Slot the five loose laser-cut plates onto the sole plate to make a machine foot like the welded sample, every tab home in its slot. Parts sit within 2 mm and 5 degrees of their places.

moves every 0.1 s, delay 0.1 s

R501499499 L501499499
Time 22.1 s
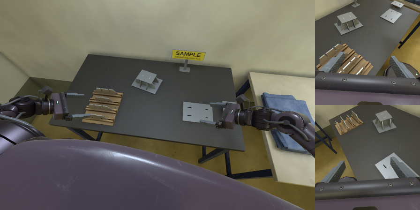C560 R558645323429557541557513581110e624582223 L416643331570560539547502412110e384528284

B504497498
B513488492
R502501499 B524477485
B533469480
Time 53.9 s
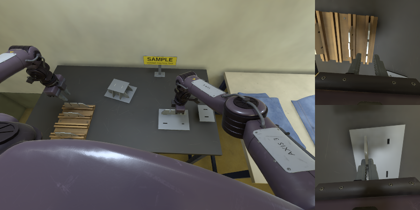C560 R531690345500600500497500400005e556582286 L372665356501600500504500600030e387562290

R501502497
R500500497
hold
hold
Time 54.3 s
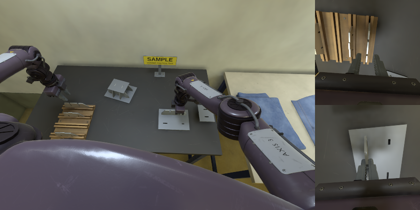C560 R531691346499600500497500400005e554583285 L372665356501600500504500600030e387563290

R501499497500500501525
hold
hold
hold
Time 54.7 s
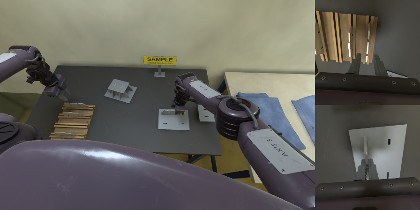C560 R532691346499600500497500400005e554583285 L372665356501600500504500600030e387563290

hold
hold
hold
hold
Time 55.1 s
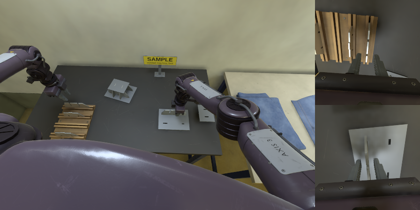C560 R531691345499600500497500400030e554583285 L372665356501600500504500600030e387562290

R501496496 L501499498
R501486496 L501504498
R502475497 L501509498
R503463497500500499500 L502516498
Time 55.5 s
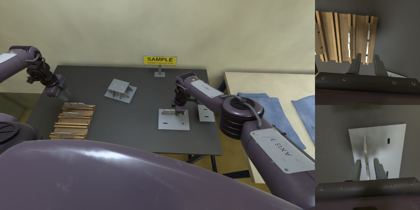C560 R531687345499600500497500400030e562580287 L372667356501600500504500600030e388564291

R505455494500499499500 L502520498
R517459486500494496500 L500518497
R530468477500489492500 L500513497
R537479471500487489500 L502506498
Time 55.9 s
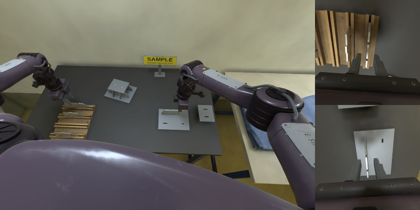C560 R536670342504600501504501400030e579571287 L372675356501600500504500600030e391568293

R540487470500486488500e527479496
R541490471501485488500e526476495 L501499498
R541489472502485488500e524475494
R540490471503485489500e523477492
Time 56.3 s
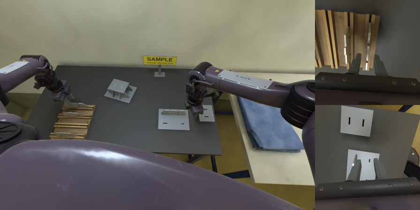C560 R554664330521598506525501403030e592561284 L372676356501600500504500600030e391569294

R540490471504485489500e525482488
R540489471504486489500e526485485
R540489472505486489500e525487483
R539489473505485490500
